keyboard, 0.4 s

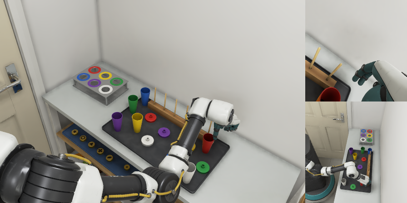R 308 828 742, 0 100 0, 63 0 78, 54, tips 15 12 124, 24 81 125, 6 82 125, -10 40 66, -21 39 60. Base. Camera 1815, 3 67 74, 100 -5 0

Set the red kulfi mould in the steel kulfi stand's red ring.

> a8 w1
